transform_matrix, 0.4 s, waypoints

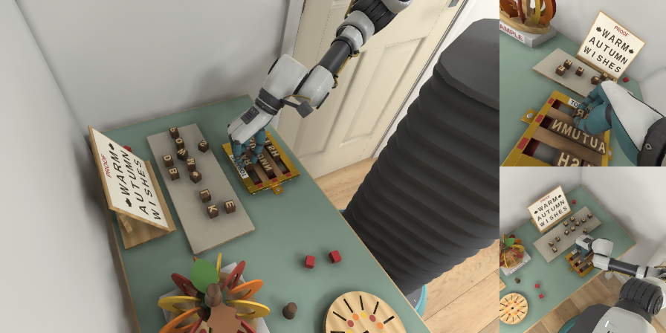R 336 -385 34, 8 16 -98, 94 -34 2, 8, tips 15 30 124, 16 61 126, 7 45 63, -10 43 56, -22 42 51. Base. Camera 707 -90 597, -50 -38 -78, -68 73 8
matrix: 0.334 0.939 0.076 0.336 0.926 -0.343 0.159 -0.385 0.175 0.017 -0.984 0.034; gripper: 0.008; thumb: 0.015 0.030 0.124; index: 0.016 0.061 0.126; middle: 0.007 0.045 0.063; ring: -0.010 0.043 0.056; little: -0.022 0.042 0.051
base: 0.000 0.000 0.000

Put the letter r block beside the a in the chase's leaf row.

matrix: 0.334 0.939 0.076 0.336 0.926 -0.343 0.159 -0.384 0.175 0.017 -0.984 0.034; gripper: 0.015; thumb: 0.016 0.025 0.124; index: 0.016 0.065 0.126; ring: -0.010 0.044 0.056; little: -0.021 0.041 0.052
base: 0.000 0.000 0.001
